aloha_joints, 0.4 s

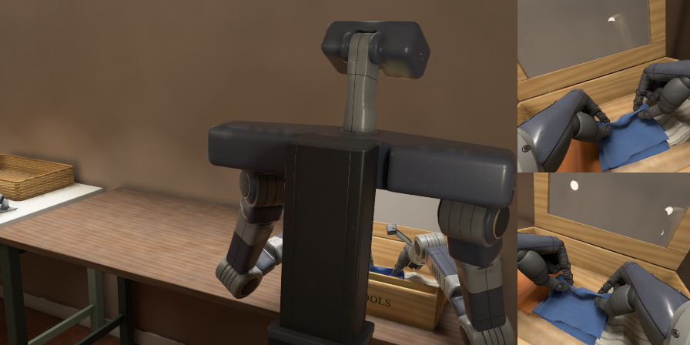R joints 19 23 -50 86 11 -46 42, 568 10 867, 18 45 -87, 98 0 20, 0, tips 17 35 125, 16 53 126, 7 45 63, -10 43 56, -22 42 51. L joints 48 26 -68 90 30 -44 26, 568 91 867, 18 -45 -87, -98 1 -21, 0, tips 13 -35 125, 17 -49 125, 7 -45 63, -10 -43 56, -22 -42 51. Torso joints 605. Base. Camera -931 -275 1538, 87 43 -25, 45 -89 2
[0.833, 0.456, -1.182, 1.565, 0.518, -0.776, 0.455, 0.00, 0.013, -0.035, 0.125, 0.017, -0.049, 0.125, 0.007, -0.045, 0.063, -0.010, -0.043, 0.056, -0.022, -0.042, 0.051, 0.326, 0.403, -0.875, 1.499, 0.184, -0.802, 0.726, 0.00, 0.017, 0.035, 0.125, 0.016, 0.053, 0.126, 0.007, 0.045, 0.063, -0.010, 0.043, 0.056, -0.022, 0.042, 0.051, 0.605, 0.000, 0.000, 0.000]

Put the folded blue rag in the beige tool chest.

[0.843, 0.444, -1.186, 1.565, 0.517, -0.762, 0.443, 0.00, 0.017, -0.058, 0.118, 0.020, -0.031, 0.117, 0.007, -0.044, 0.064, -0.010, -0.043, 0.055, -0.021, -0.041, 0.051, 0.325, 0.396, -0.875, 1.497, 0.171, -0.791, 0.727, 0.00, 0.017, 0.056, 0.117, 0.020, 0.032, 0.117, 0.007, 0.045, 0.063, -0.010, 0.043, 0.056, -0.021, 0.041, 0.051, 0.605, 0.000, 0.000, 0.000]
